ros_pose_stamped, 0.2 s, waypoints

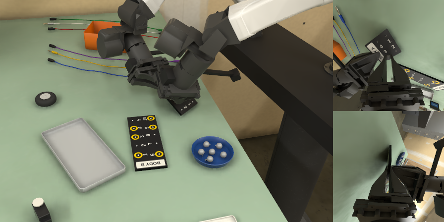R 450 -68 35, -15 85 -50, -25 46 85, 5. L 453 -27 40, 25 -45 -86, 7 89 -45, 13. Camera 776 644 563, -32 -73 -60, -93 38 3
right_pose: {position: {x: 0.4502, y: -0.0681, z: 0.0351}, orientation: {x: 0.149, y: -0.854, z: -0.498, w: 0.001}}
right_gripper: {position: 0.0053}
left_pose: {position: {x: 0.4530, y: -0.0275, z: 0.0397}, orientation: {x: 0.004, y: 0.963, z: -0.235, w: 0.130}}
left_gripper: {position: 0.0127}

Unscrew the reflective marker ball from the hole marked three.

right_pose: {position: {x: 0.4503, y: -0.0678, z: 0.0352}, orientation: {x: 0.149, y: -0.854, z: -0.499, w: 0.001}}
right_gripper: {position: 0.0000}
left_pose: {position: {x: 0.4530, y: -0.0279, z: 0.0400}, orientation: {x: -0.197, y: 0.942, z: -0.259, w: 0.077}}
left_gripper: {position: 0.0112}
